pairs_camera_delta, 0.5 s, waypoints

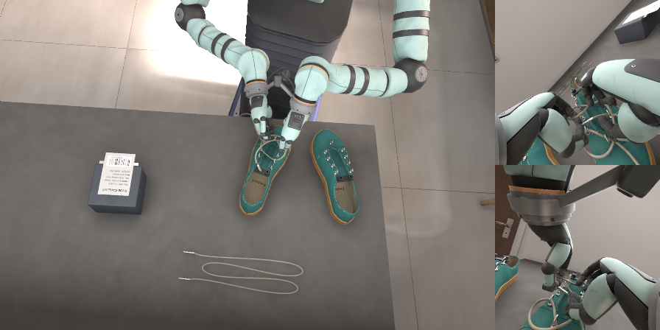R 62 -74 1032, 36 83 42, -30 53 -79, 7, tips 14 25 90, 15 54 91, 5 37 62. L 93 -58 1035, -16 40 90, 23 -87 43, 0, tips 14 -31 91, 16 -43 92, 5 -37 53. Base. Camera 1014, 6 -39 -92

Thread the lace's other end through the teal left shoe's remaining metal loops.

R: position x=+0 y=+0 z=+0 rotation rx=+0.8 ry=-0.4 rz=+0.0 grip=-1 thumb thumb_x=+0 thumb_y=+1 thumb_z=+0 index index_x=+0 index_y=+0 index_z=+0 middle middle_x=+0 middle_y=+0 middle_z=+0 | L: position x=+0 y=+0 z=-1 grip=+1 thumb thumb_x=+1 thumb_y=-5 thumb_z=-2 index index_x=+1 index_y=+5 index_z=-3 middle middle_x=+0 middle_y=+0 middle_z=+0 | base forward=+0 left=+0 turn_left=+0.0
